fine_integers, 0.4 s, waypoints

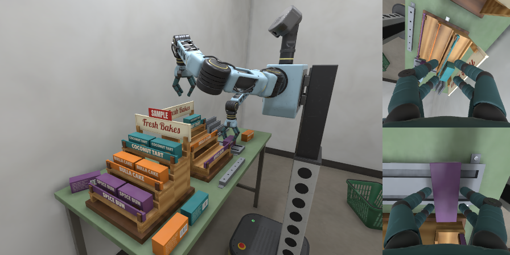R 355 -125 59, 0 1 -100, -100 -2 0, 51, tips 18 -34 131, 19 33 131, -19 33 131, -19 -33 131. L 444 280 408, 9 -22 -97, 93 38 0, 28, tips 19 22 131, 19 -22 131, -19 -22 131, -19 22 131. Base. Camera -95 1050 532, 52 -80 -31, -84 -55 0
35534,-12499,5903,-22440,21936,155,5125,1834,-3430,13082,1857,3314,13079,-1857,3325,13076,-1857,-3300,13089,44365,27975,40777,16393,24330,-1993,2765,1854,2202,13105,1857,-2183,13136,-1857,-2210,13093,-1857,2215,13080,0,0,0

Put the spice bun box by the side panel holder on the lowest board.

35536,-12521,5156,-22371,21930,175,4540,1834,-2844,13084,1857,2672,13083,-1857,2684,13080,-1857,-2713,13091,44362,27975,40777,16385,24327,-2005,2713,1854,2157,13074,1857,-2175,13142,-1857,-2155,13103,-1857,2176,13074,9,9,-1
